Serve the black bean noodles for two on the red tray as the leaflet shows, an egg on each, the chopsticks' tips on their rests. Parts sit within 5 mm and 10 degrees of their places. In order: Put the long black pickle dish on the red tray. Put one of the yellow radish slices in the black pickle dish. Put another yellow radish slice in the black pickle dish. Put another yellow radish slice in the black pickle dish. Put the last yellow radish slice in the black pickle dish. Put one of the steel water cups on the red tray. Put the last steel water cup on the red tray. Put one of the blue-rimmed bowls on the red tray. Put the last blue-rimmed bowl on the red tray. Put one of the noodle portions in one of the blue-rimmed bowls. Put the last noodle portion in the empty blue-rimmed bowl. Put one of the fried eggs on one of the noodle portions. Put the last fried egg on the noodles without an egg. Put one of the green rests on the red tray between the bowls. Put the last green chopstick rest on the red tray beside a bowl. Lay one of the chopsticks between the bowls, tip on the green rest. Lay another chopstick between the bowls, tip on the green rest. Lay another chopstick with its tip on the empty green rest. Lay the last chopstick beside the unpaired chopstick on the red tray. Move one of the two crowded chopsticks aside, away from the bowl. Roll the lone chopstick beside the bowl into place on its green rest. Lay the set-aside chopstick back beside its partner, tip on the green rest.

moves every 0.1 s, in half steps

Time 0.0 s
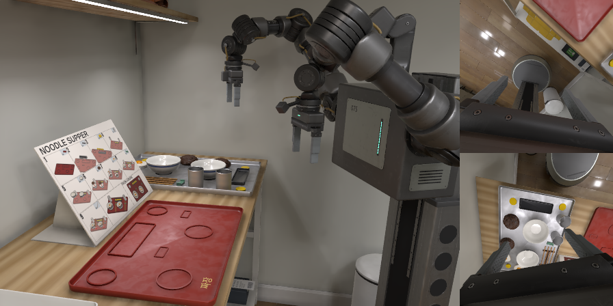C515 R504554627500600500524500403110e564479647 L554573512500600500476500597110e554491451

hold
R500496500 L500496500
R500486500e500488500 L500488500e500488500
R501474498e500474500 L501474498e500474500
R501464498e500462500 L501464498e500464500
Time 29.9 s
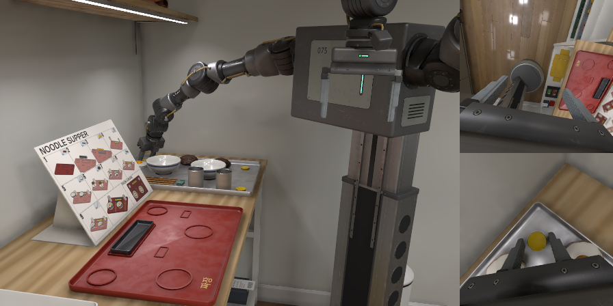C515 R405628679464585538572500569048e475530632 L562532434500600500403500523110e610450396

hold
hold
R500500500499500502485
hold
hold
hold
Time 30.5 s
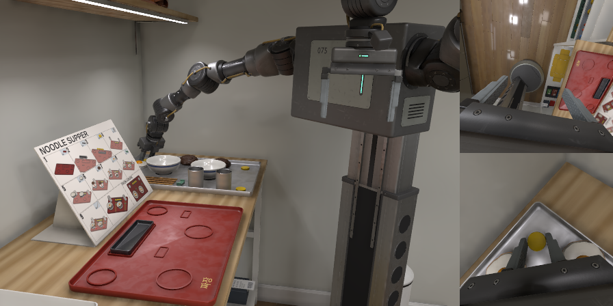C515 R405628679464585537572500569037e475530632 L562532434500600500403500523110e610450396

hold
hold
R500484500
R501464498
R503440492
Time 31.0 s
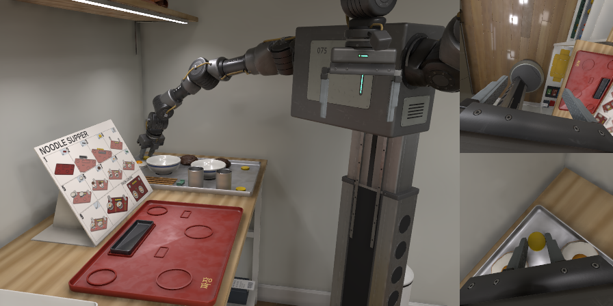C515 R405623678464585538572500569035e476526635 L561532434500600500403500523110e610450396

R506422483500498500500
R515416462500496500500
R520420439499494502500
R524434421497492501500
R527450408497490501500
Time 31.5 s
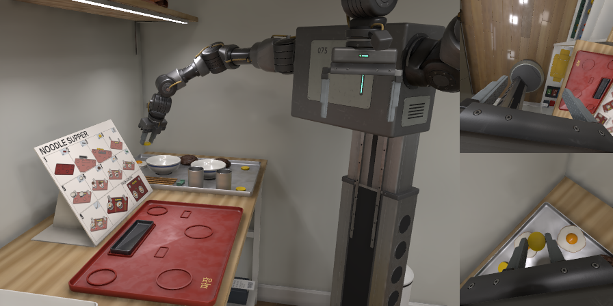C515 R410603664461585535569502573035e487511649 L562532434500600500403500523110e610450396

R529468398497490501500
R531480392496490502500
R530492393496490502500
R531498392497490501500
R530502389497490501500
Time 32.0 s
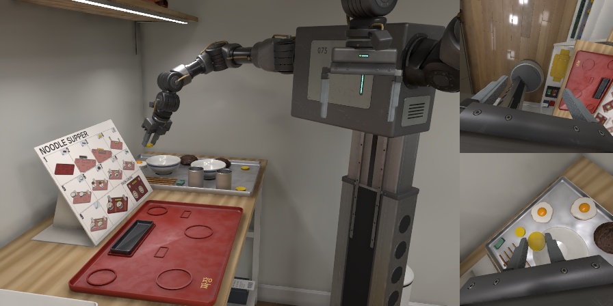C515 R418599636456585529561505579035e490509652 L562532434500600500403500523110e610450396

R528502390496490502500
R528502390496490502500
R527500391497490501500
R526500388496488500500e452500453
R524502387496488500500
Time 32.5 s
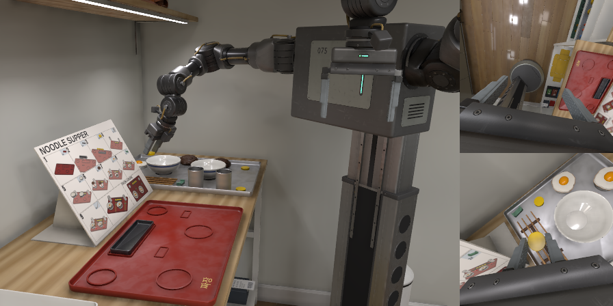C515 R425599606452585521553509584035e481510643 L562532434500600500403500523110e610450396

R520498390496490502500
R521502388497490501500
R518500390497490501500
R517500388497490501500
R515500386496490502500e447496400
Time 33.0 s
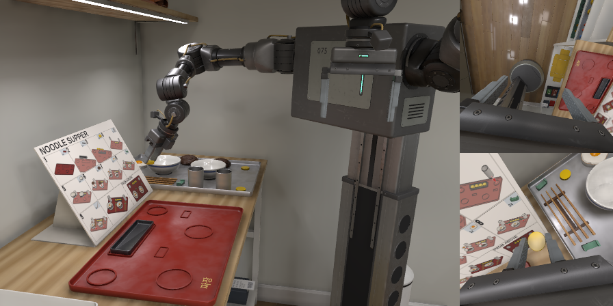C515 R430599576449585514545512589035e466512623 L562532434500600500403500523110e610450396

R514500385496490502500e449484390
R511500386497490501500e455474381
R510500390497490501500e465484390
R510498388497488501500e476496397
R508500387497488501500e484490390
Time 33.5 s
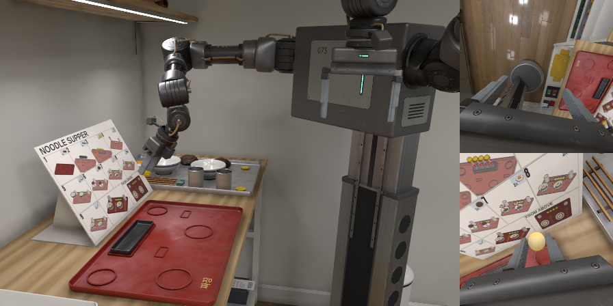C515 R433599546447585507536515592035e455508593 L562532434500600500403500523110e610450396

R505500387494490501500e488482393
R504498389494490501500e497488404
R503498388496490502500e502500407
R503500388497490501500e505506411
R503502388497490501500e509510415
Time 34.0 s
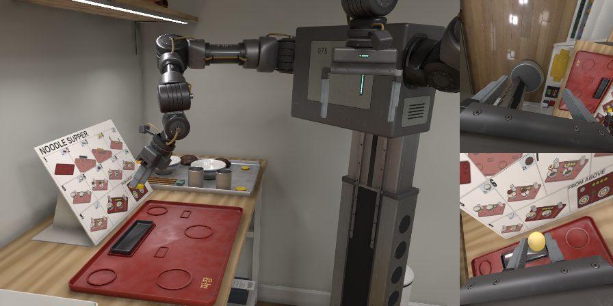C515 R434599516446584499527518595035e455506566 L562532434500600500403500523110e610450396

R501506387494488501500e513508420
R500514388494488501500e516514423
R498522392496490502500e520534427
R499536397497490501500
R500554407497490501500
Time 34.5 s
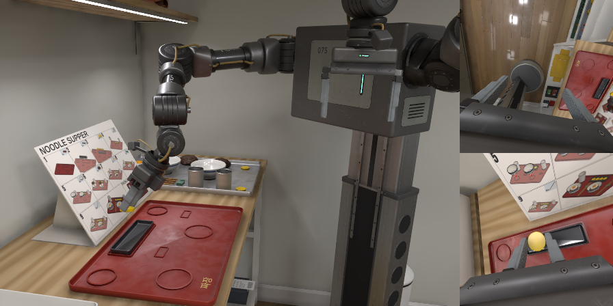C515 R434606487446584492518521596035e460513545 L562532434500600500403500523110e610450396

R498566432496494502500
R499572457497496501500
R500562478
R500544493497498501500
R499524502
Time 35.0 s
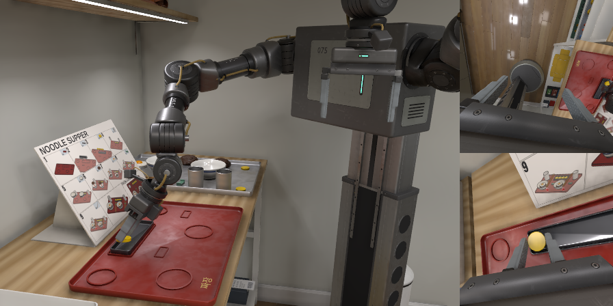C515 R433621478446583489515523596035e466526536 L562532434500600500403500523110e610450396

R499508502
hold
hold
R500508500
R500516500
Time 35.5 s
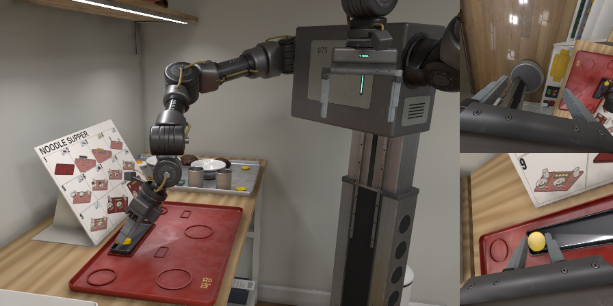C515 R433623478446583488515523596035e466527536 L562532434500600500403500523110e610450396

R502518501
R500512500502500501507
R500508500
hold
hold
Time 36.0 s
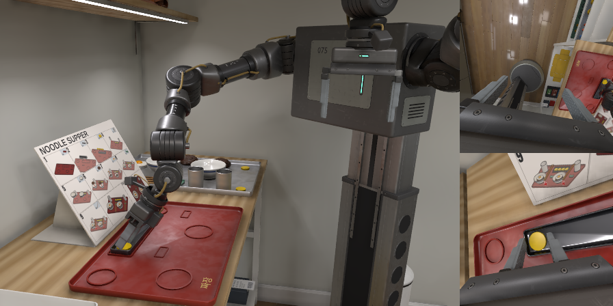C515 R433625478445583489515522596042e467529535 L562532434500600500403500523110e610450396

hold
hold
R500484500
R500464500498500499506
R501442503
R502424508500500500500e481444514
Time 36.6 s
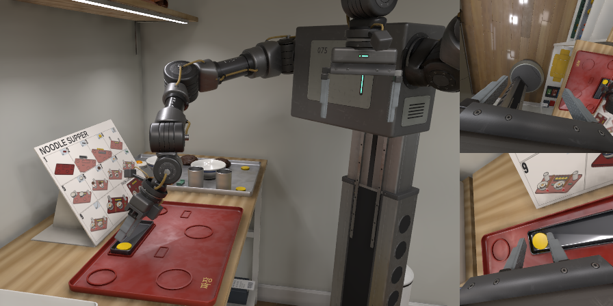C515 R433618478446583488515523596045e465524537 L562532434500600500403500523110e610450396

R503408518e481434519
R505402529501500498500e477428533
R508404548502500497500
R511414564503500495500
R513428580503500495500
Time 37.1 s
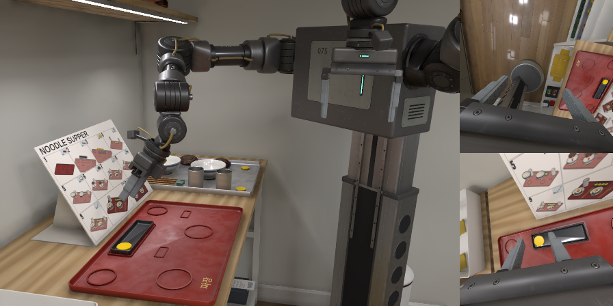C515 R435594488447584489515522596048e459506548 L562532434500600500403500523110e610450396

R514444590503500495500e484434570
R515462600504500493500e487442577
R516474605504502493500e488462590
R514488608504502493500e491478596
R511496614504500493500
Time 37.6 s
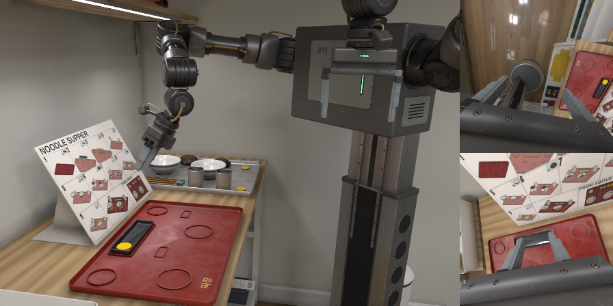C515 R439584514451587491516519597048e455495571 L562532434500600500403500523110e610450396

R506502613505500492500
R503502611504500490500
R500502609503500492500
R497500609504500493500
R490502610504500493500
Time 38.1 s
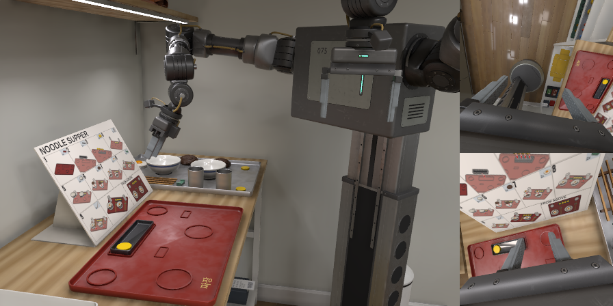C515 R439584544457590494517515597048e458496602 L562532434500600500403500523110e610450396

R484502606504500493500e540508613
R477500606504500493500e548514611
R473500606504500493500
R468502606504500493500
R463500602504500493500
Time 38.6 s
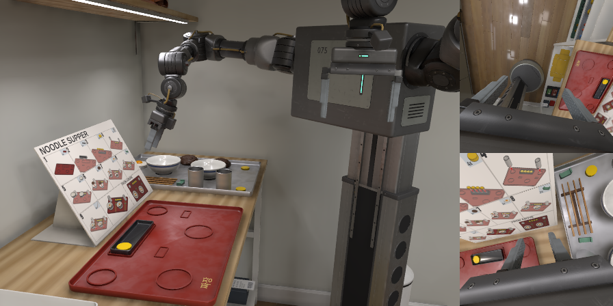C515 R433584573463593497517510598048e471500631 L562532434500600500403500523110e610450396

R457500601504498493500
R453500596503498495500
R449500595503500495500
R445502593504500493500
R445506590506500494500
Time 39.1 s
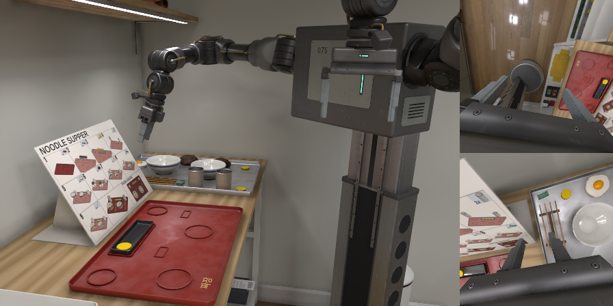C515 R420585599469595499516506598048e481504643 L562532434500600500403500523110e610450396

R441512588505500496500
R441524586505498496500
R441538581503498495500
R446554574503500495500e469502466
R450570563504500498500e463508458
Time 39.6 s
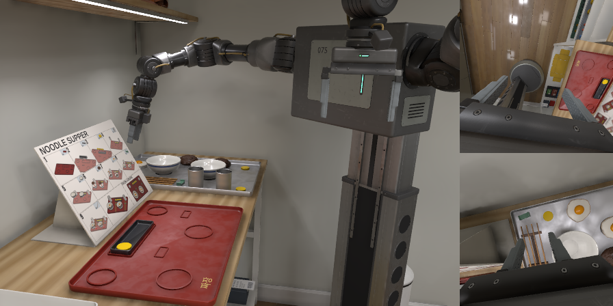C515 R405593621474597502516503599048e477505639 L562532434500600500403500523110e610449396

R459584550504500498500
R470592536
R482592524503500499500
R491584513
R495566504
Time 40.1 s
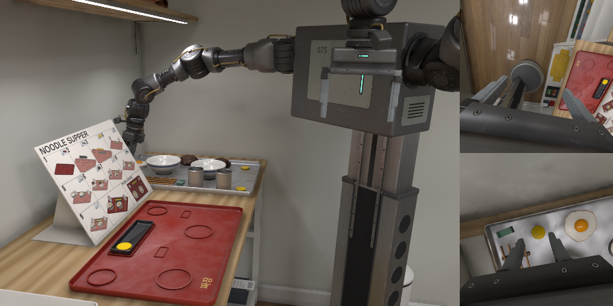C515 R398616631476597504516500599048e468516626 L561532434500600500403500523110e610450396

R498546499
R501524498
hold
hold
R501500498
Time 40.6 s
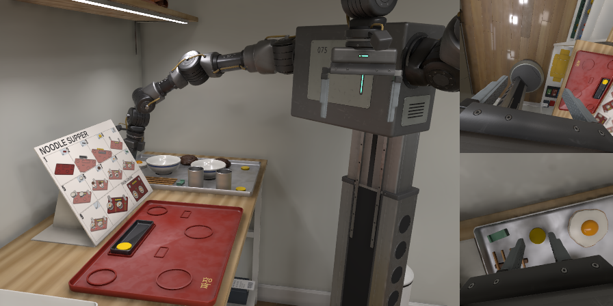C515 R397622631476597504516500599048e467520624 L562532434500600500403500523110e610450396

hold
hold
R496504502
R495508504
R496516502
R497522501
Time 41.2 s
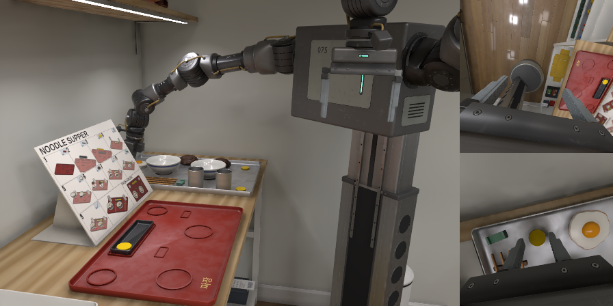C515 R397624632476597504516500599048e467522622 L562532434500600500403500523110e610450396

R500522500
R502518501
R500512500
hold
hold
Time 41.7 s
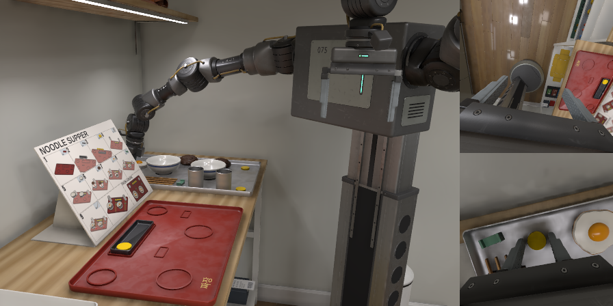C515 R396628632476597504516500599048e466526619 L562532434500600500403500523110e610450396

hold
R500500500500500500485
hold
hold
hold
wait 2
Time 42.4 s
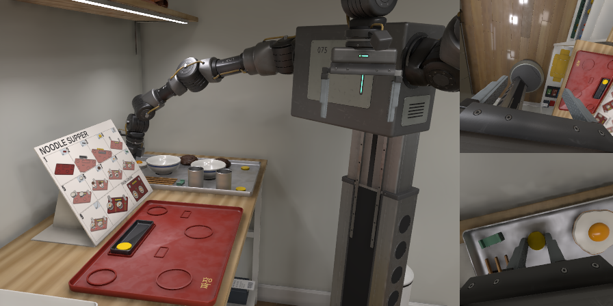C515 R396628632476597504516500599035e466526619 L562532434500600500403500523110e610450396

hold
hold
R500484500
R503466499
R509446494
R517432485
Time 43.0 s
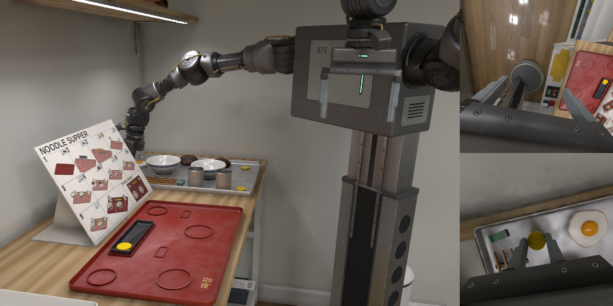C515 R397620631476597504516500599036e467520624 L561532434500600500403500523110e610450396

R535424468503498499500
R552428452503498499497
R562444440504500498500
R569460433504500498500
R571474426506500499500
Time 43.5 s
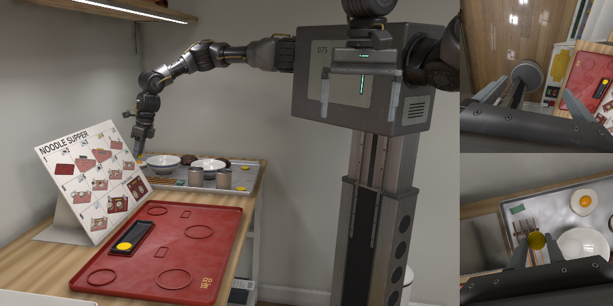C515 R413605616476597507515497599035e476508638 L562532434500600500403500523110e610450396

R571482422
R569490418504500498500
R567496417505500496500e477494473
R563500412505500496500e466492460
R559502407506500499500e458494447
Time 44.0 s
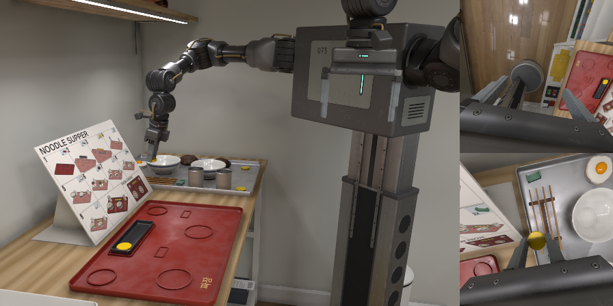C515 R430603594476597511515492599035e473507635 L562532434500600500403500523110e610450396

R555502407506500499500e453494432
R548502402505500496500
R538500399505500496500
R531500399506500499500
R525500397506500499500e455496384
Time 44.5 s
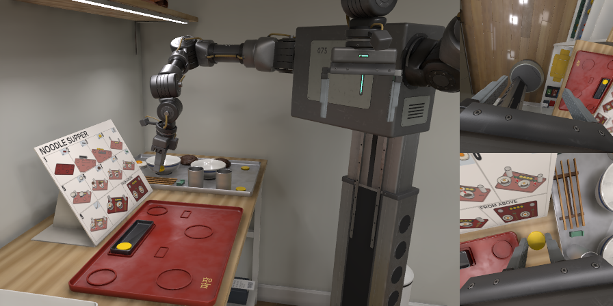C515 R441603568477596516515487598035e461506612 L562532434500600500403500523110e610450396

R519502396506500499500e463482372 Le499500502
R510500395506500499500e473482371
R503498395506500499500e483496378
R501502394e493490377
R496506395503500499500e501490375
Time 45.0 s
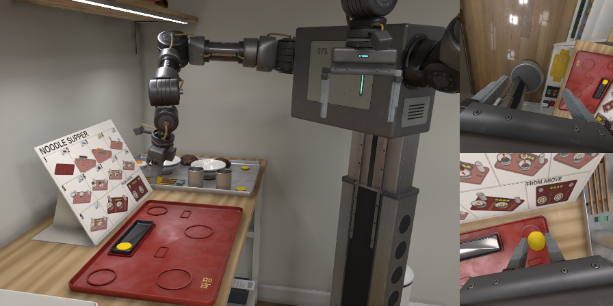C515 R443603540478595521515482597035e454503578 L562532434500600500403500523110e610450396

R489510398506500499500e509502382
R488518395506500499500e516516382
R487534402
R485542408503498499500
R489556431
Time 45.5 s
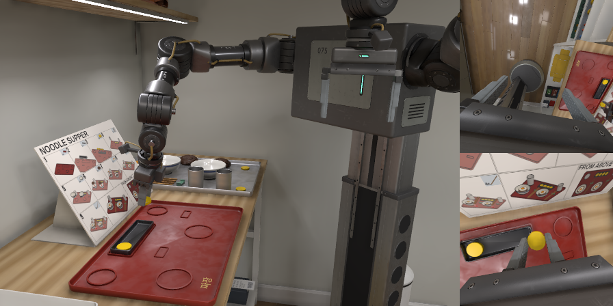C515 R439611513480595525514478596035e459509547 L562532434500600500403500523110e610450396

R492560452502500501500
R494554475
R496540491
R498522499
hold
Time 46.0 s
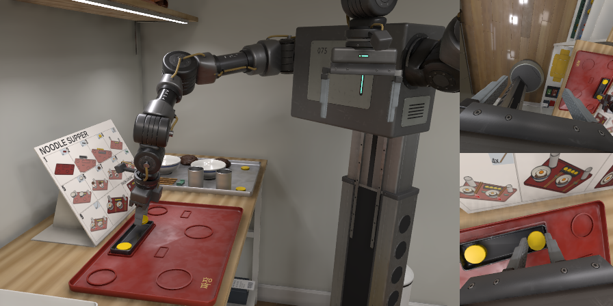C515 R438622508479594525514477596035e464519537 L562532434500600500403500523110e610450396

R501500503
hold
R499500502
R499510502
R501518503
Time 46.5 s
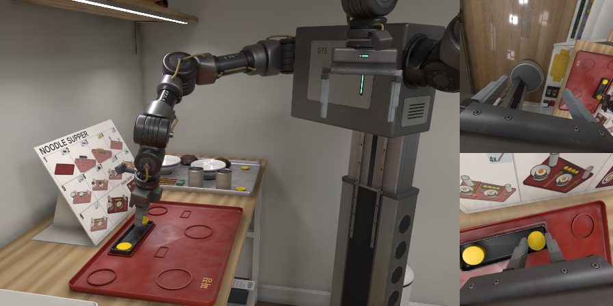C515 R438623509479594525515477596035e464520537 L562532434500600500403500523110e610450396

R502518501
R500512500500500500507
R500508500
R500504500
hold
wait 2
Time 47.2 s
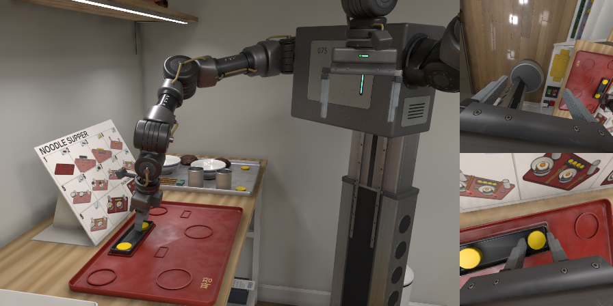C515 R438626509479594525515477596042e465522537 L562532434500600500403500523110e610450396

R500496500 L500496500
R500482500e499488502 L500482500e500482500
R500466500e500470500 L500464500e500464500
R500454500e500456500 L502452501e502454501
R502448501e499450502 L502448501e503452502
